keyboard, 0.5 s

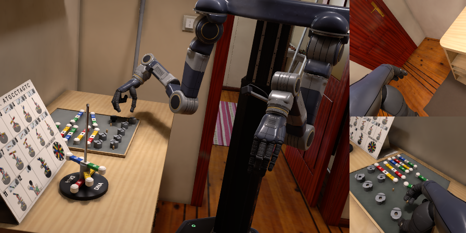R -144 579 1551, 10 93 -36, -96 0 -27, 40, tips 15 19 124, 24 74 125, 7 74 126, -10 40 66, -21 39 60. L 292 466 952, 0 100 0, 41 0 91, 96, tips 15 12 123, 21 -106 124, 4 -106 125, -13 -107 122, -28 -104 102. Base. Camera 1417, 4 35 93, 99 -12 0

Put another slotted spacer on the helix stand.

R> d5 f39 s18
